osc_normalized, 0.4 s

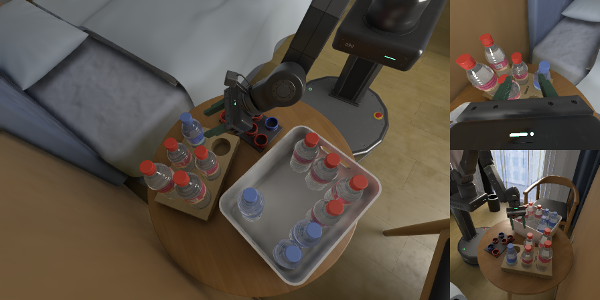R 691 -274 927, 49 -68 -54, -81 -58 0, 57. Camera 899 -9 1450, -28 -32 -90, -54 83 -12

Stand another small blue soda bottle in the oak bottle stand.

[0.164, 0.561, 0.060, 0.000, 0.003, 0.100, -0.03]
